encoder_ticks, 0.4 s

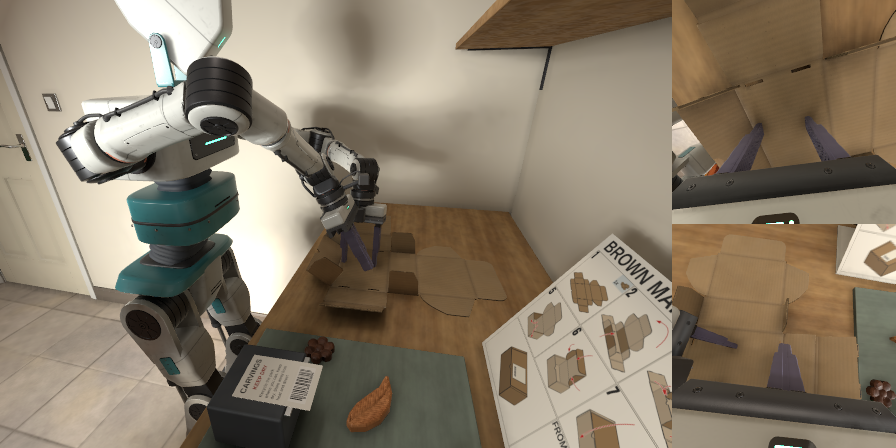R joints 110 14 -126 102 -107 57 99, 531 -65 80, 46 -3 -89, -6 -100 0, 0. L joints 73 24 -84 82 81 -79 -41, 499 61 17, -2 -17 -99, 99 -15 1, 77. Torso joints 392. Base. Camera 581 -743 493, -17 90 -41, 98 18 -1
3302,2207,610,3213,829,2692,3174,0,2881,2318,1088,2981,2971,1147,1578,77,392,0,0,2048

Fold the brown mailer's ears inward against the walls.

3303,2208,610,3213,830,2692,3173,0,2924,2334,1120,3029,2999,1094,1606,78,391,0,0,2048
